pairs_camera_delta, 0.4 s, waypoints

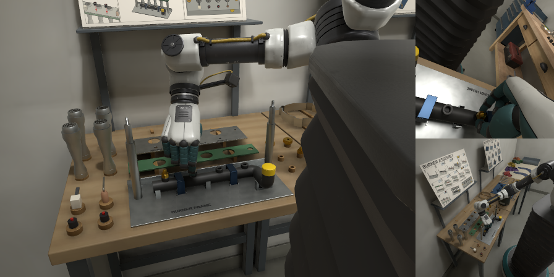R -34 64 643, 2 90 44, -4 44 -89, 3, tips 14 33 123, 16 58 125, 6 43 73, -10 40 65, -21 39 58. Base. Camera 393, -2 -90 -44

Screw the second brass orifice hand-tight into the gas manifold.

position x=+0 y=-1 z=+0 rotation rx=+0.4 ry=+43.4 rz=+21.2 grip=-3 thumb thumb_x=+2 thumb_y=+9 thumb_z=-2 index index_x=+2 index_y=-10 index_z=-3 middle middle_x=+0 middle_y=+0 middle_z=-4 ring ring_x=+0 ring_y=+0 ring_z=-4 little little_x=+1 little_y=+1 little_z=-3 | base forward=+0 left=+0 turn_left=+0.0
